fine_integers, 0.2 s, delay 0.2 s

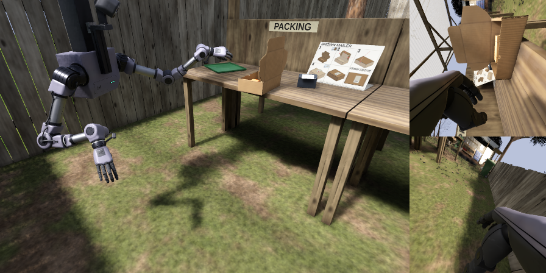R 361 -410 650, 7 0 -100, 74 -68 5, 96, tips 15 -12 123, 26 105 124, 5 106 125, -16 106 122, -40 102 103. L 707 638 1024, 42 77 -48, -90 32 -29, 25, tips 15 -26 125, 22 -66 126, 5 -66 126, -11 -40 66, -27 -38 59. Base. Camera 1096 -1116 1332, -28 83 -48, 95 31 -3
36085,-40987,65006,28491,12546,1038,9600,1503,-1207,12306,2592,10544,12443,500,10634,12532,-1610,10620,12174,-3972,10203,10318,70680,63776,102433,-13563,16068,4505,2495,1451,-2646,12462,2220,-6648,12556,500,-6634,12552,-1131,-4009,6572,-2708,-3774,5901,0,0,0

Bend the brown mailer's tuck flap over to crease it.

36061,-41013,64985,28499,12555,1054,9600,1499,-1201,12307,2591,10539,12445,500,10631,12533,-1610,10615,12175,-3972,10200,10320,71974,54799,109890,-11784,15255,5869,2524,1446,-2675,12456,2226,-6598,12514,500,-6644,12573,-1139,-4008,6582,-2737,-3767,5910,-7,2,1
